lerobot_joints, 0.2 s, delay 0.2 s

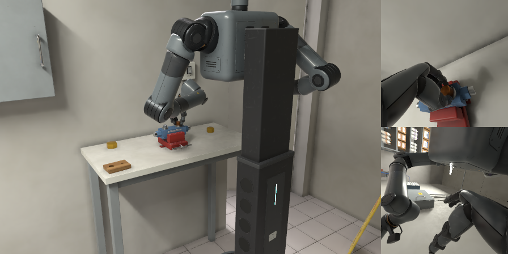R joints -58 13 -2 135 -53 72 20, 276 -130 1229, 83 54 -12, -34 66 67, 96, tips 17 -13 122, 29 106 123, 6 107 125, -18 107 121. L joints 14 22 -63 106 -14 -83 81, 450 7 967, 1 -4 -100, -98 -18 -1, 21, tips 17 -28 123, 25 -67 125, 6 -65 124, -14 -43 57. Torso joints 863. Base. Camera -835 923 1420, 76 -59 -29, -62 -79 -1
{"right_j1.pos": -58.2, "right_j2.pos": 13.2, "right_j3.pos": -2.4, "right_j4.pos": 135.3, "right_j5.pos": -53.3, "right_j6.pos": 71.5, "right_j7.pos": 20.1, "right_grip.pos": 100, "right_thumb_x.pos": 16.9, "right_thumb_y.pos": -12.7, "right_thumb_z.pos": 121.9, "right_index_x.pos": 29.1, "right_index_y.pos": 106.0, "right_index_z.pos": 123.5, "right_middle_x.pos": 5.6, "right_middle_y.pos": 107.0, "right_middle_z.pos": 124.6, "right_ring_x.pos": -18.0, "right_ring_y.pos": 106.8, "right_ring_z.pos": 121.1, "left_j1.pos": 14.3, "left_j2.pos": 22.5, "left_j3.pos": -63.2, "left_j4.pos": 106.3, "left_j5.pos": -14.0, "left_j6.pos": -82.7, "left_j7.pos": 81.3, "left_grip.pos": 22, "left_thumb_x.pos": 17.0, "left_thumb_y.pos": -28.3, "left_thumb_z.pos": 123.1, "left_index_x.pos": 25.4, "left_index_y.pos": -67.5, "left_index_z.pos": 124.6, "left_middle_x.pos": 5.6, "left_middle_y.pos": -65.1, "left_middle_z.pos": 123.6, "left_ring_x.pos": -13.5, "left_ring_y.pos": -42.5, "left_ring_z.pos": 56.6, "t1.pos": 863.3, "forward.pos": 0.0, "left.pos": 0.0, "turn_left.pos": 0.0}

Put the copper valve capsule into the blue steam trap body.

{"right_j1.pos": -58.2, "right_j2.pos": 13.2, "right_j3.pos": -2.4, "right_j4.pos": 135.4, "right_j5.pos": -53.3, "right_j6.pos": 71.5, "right_j7.pos": 20.1, "right_grip.pos": 100, "right_thumb_x.pos": 16.8, "right_thumb_y.pos": -12.7, "right_thumb_z.pos": 121.9, "right_index_x.pos": 29.1, "right_index_y.pos": 105.9, "right_index_z.pos": 123.5, "right_middle_x.pos": 5.6, "right_middle_y.pos": 107.0, "right_middle_z.pos": 124.6, "right_ring_x.pos": -18.0, "right_ring_y.pos": 106.8, "right_ring_z.pos": 121.1, "left_j1.pos": 15.1, "left_j2.pos": 23.2, "left_j3.pos": -63.2, "left_j4.pos": 108.0, "left_j5.pos": -12.7, "left_j6.pos": -84.1, "left_j7.pos": 80.8, "left_grip.pos": 28, "left_thumb_x.pos": 16.5, "left_thumb_y.pos": -24.8, "left_thumb_z.pos": 123.6, "left_index_x.pos": 25.4, "left_index_y.pos": -70.9, "left_index_z.pos": 124.7, "left_middle_x.pos": 5.6, "left_middle_y.pos": -68.1, "left_middle_z.pos": 123.5, "left_ring_x.pos": -13.4, "left_ring_y.pos": -42.6, "left_ring_z.pos": 56.5, "t1.pos": 862.9, "forward.pos": 0.1, "left.pos": 0.0, "turn_left.pos": 0.0}
